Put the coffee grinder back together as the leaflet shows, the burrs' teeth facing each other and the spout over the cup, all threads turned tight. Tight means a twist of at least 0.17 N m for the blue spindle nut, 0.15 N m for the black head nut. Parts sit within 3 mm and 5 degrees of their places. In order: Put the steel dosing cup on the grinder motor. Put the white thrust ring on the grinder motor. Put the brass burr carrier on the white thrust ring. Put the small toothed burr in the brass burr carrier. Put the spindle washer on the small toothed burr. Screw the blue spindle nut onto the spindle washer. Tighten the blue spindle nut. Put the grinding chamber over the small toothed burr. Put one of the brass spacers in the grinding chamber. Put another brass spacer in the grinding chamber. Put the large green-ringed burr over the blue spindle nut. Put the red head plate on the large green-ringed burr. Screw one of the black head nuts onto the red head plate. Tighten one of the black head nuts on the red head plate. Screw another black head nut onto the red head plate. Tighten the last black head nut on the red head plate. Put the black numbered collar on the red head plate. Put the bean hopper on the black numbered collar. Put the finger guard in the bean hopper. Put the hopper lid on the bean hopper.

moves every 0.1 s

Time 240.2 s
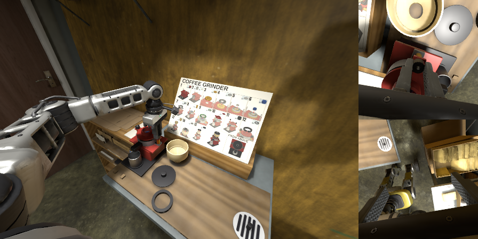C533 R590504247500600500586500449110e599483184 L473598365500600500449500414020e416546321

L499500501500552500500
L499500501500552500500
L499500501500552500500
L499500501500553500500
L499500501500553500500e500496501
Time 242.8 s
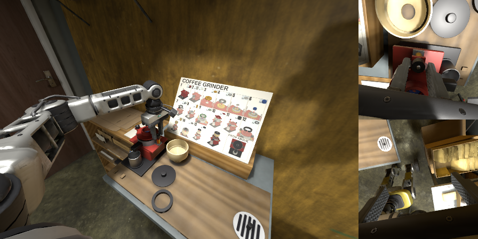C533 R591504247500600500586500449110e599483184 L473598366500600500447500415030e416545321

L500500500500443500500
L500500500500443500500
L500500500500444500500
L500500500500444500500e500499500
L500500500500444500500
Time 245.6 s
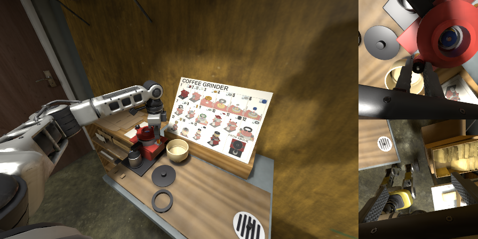C533 R590504247500600500586500449110e599483184 L473598365500600500504500600020e417549321

L500500500500552500500
L500500500500553500500
L500500500500554500500
L500500500500551500500
L500500500500538500500
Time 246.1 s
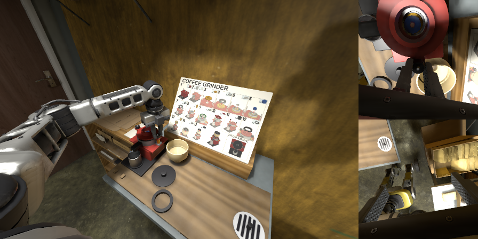C533 R590504247500600500586500449110e599483184 L473598366500600501585500553020e417549321

L500500499500525500500e500496501
L500500499500519500500
L500500499500518500500
L500500499499518500500
L500500499499520500500
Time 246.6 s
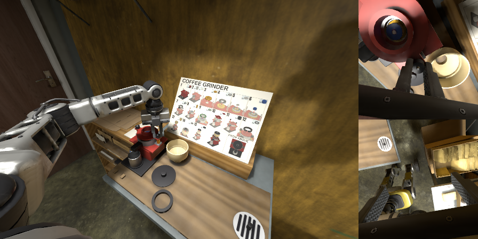C533 R590504247500600500586500449110e599483184 L473598366500600501599500516020e417548321

L500500499500532500500
L499500499500545500500
L499500499500551500500
L499500499500552500500
L499500499500553500500e500496501
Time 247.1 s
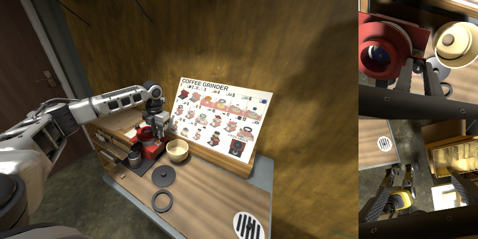C533 R590504247500600500586500449110e598483184 L473598366501600500580500440020e416548321

L499500499500553500500
L499500499500553501500
L498500500500553501500
L498500500500552500500
L498500500500552500500
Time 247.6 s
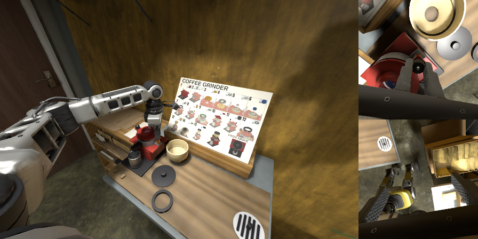C533 R590504247500600500586500449110e599483184 L473598365501600500494500400020e416547321

L498500500500553500500e500496501
L498500501500553500500
L498500501500553500500
L499500501501553500500
L500500500500554500490
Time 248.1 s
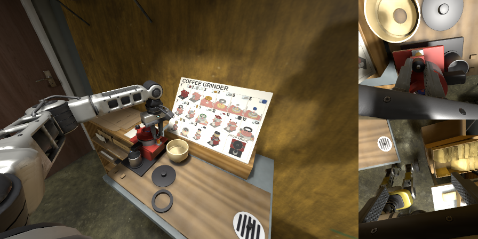C533 R590504247500600500586500449110e599483184 L473598366500600500414500449022e416546321

L500500499500551500490
L500500499500532500490
L499500500500512500500
L499500500500504500500
hold
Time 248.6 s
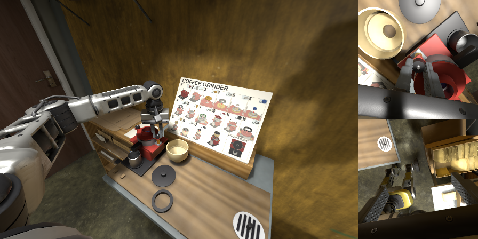C533 R590504247500600500586500449110e599483184 L473598366500600500400500494020e416546321

hold
L500500500500500500500
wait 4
L500500500500500500510
hold
hold
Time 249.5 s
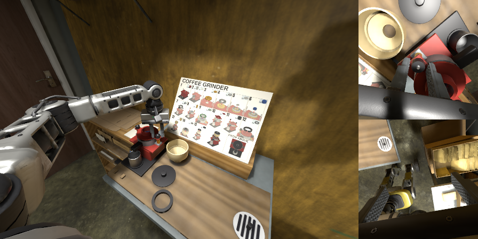C533 R590504247500600500586500449110e599483184 L473598366500600500400500494030e416546321

L500500500
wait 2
L500491500500499500500
L498482501500495500500
L492476505500483500500
L483476511500472500500
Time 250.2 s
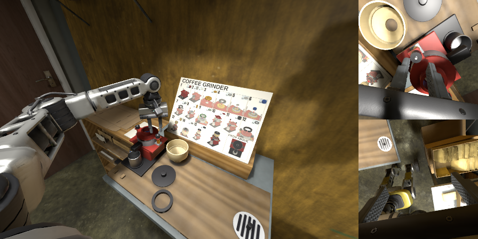C533 R590504247500600500586500449110e599483184 L471590367500600500403500476030e416544321

L473482518500467500500
L465491522500465500504
L462499523500465500500
L463504523500466500500
L468508520500466501500
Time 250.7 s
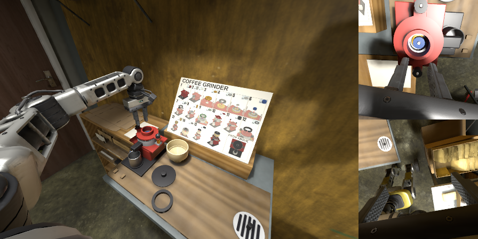C533 R590504247500600500586500449110e599483184 L452587379501600500437500422034e412542319

L474511516500465501500
L483513511501465500500
L490511507501468500500e499499500
L495507503500481500500e499499499
L499502501500493500500
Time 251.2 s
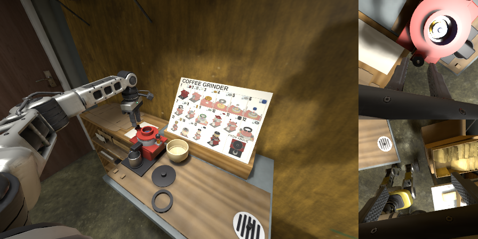C533 R590504247500600500586500449110e599483184 L445593383501600500483500402034e412543319

hold
hold
L500505500
L500510500
L500511500
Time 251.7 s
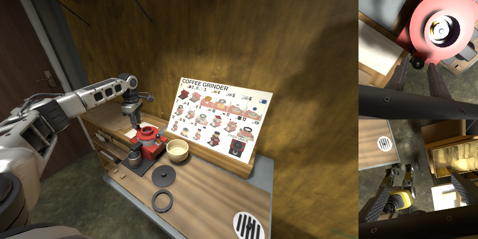C533 R590504247500600500586500449110e599483184 L445596383500600500483500401034e412544319

L501509500
L500506500
L500503500
hold
L500501500500500500480
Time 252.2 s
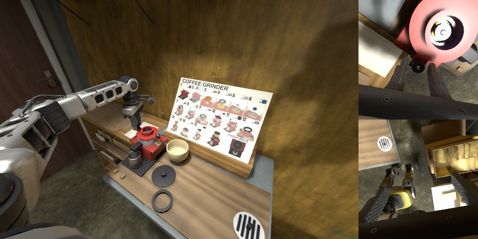C533 R590504247500600500586500449110e599483184 L445598383500600500483500401034e412544319

hold
L500500500
hold
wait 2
L500500500500519500490
L500500500500538500500
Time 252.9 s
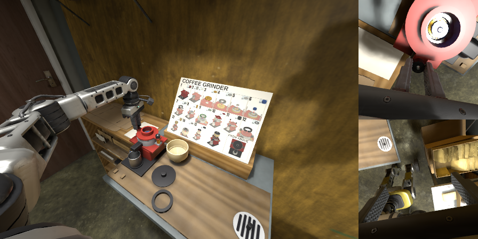C533 R590504247500600500586500449110e599483184 L445598383500600500466500406022e412545319

L500500500500500500500
hold
hold
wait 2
L500500500500501500500
L500500500500513500500
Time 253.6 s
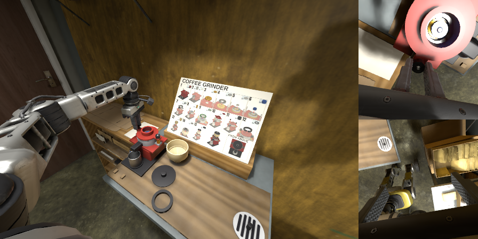C533 R590504247500600500586500449110e599483184 L445598383500600500473500404021e412545319

L500500500500526500500
L500500500500533500500
L500500500500532500500
L500500500500520500500
hold
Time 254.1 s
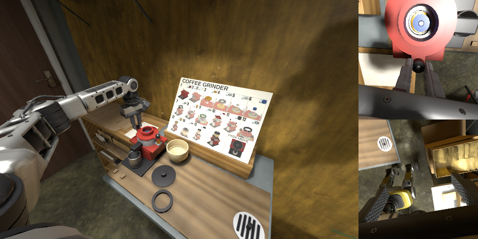C533 R590504247500600500586500449110e599483184 L445598383500600500432500427020e412545319

L500500500500501500500
hold
L500500500500504500500
L500500500500522500500
L500500500500537500500
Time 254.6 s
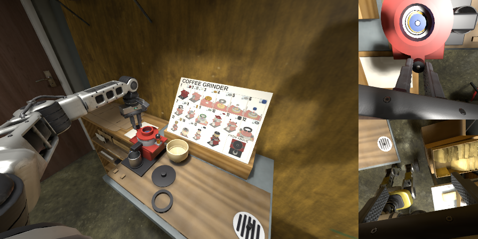C533 R590504247500600500586500449110e599483184 L445598383500600500423500436021e412545319

L500500499500530500500
hold
hold
hold
L500500500500501500510
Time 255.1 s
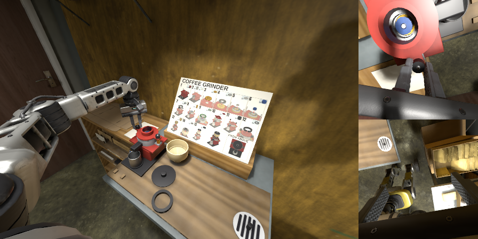C533 R590504247500600500586500449110e599483184 L445598383500600500410500457021e412545319

hold
hold
L500500500500501500500
hold
hold
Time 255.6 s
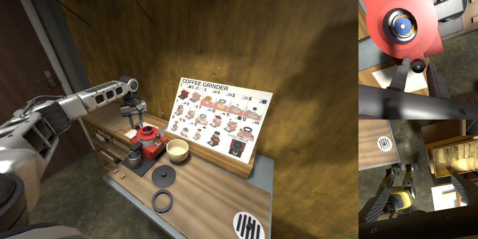C533 R590504247500600500586500449110e599483184 L445598383500600500409500459031e412545319

L501490498
L502480495500501500500e496491499
L507475486500502500500e492489497
L513477474500502500500
L519486463
